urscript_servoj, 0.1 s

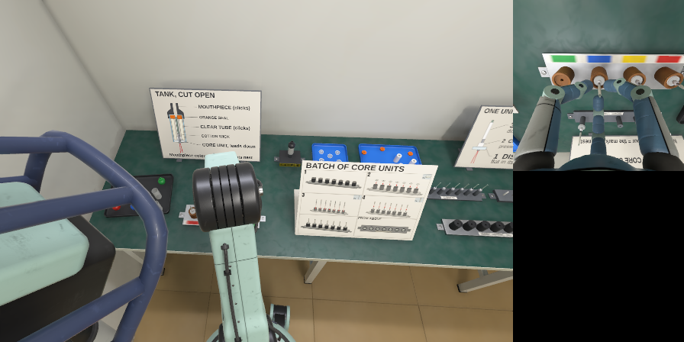R joints -14 18 118 -3 34 -44, 385 106 80, 0 1 -100, 49 87 1, 20, tips 0 -18 146, 16 9 146, -15 9 146. Torso joints 218. Base. Camera -38 -29 996, 54 4 -84, 6 -100 -2
servoj([-0.2476, 0.3121, 2.0624, -0.0511, 0.5950, -0.7687])
rq_move(219)
set_thumb([0.000, -0.018, 0.146])
set_index([0.016, 0.009, 0.146])
set_middle([-0.015, 0.009, 0.146])
set_torso([0.218])
set_base([0.000, 0.000, 0.0000])

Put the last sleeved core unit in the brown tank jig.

servoj([-0.2349, 0.2687, 2.0058, -0.0412, 0.6954, -0.7921])
rq_move(218)
set_middle([-0.016, 0.009, 0.146])
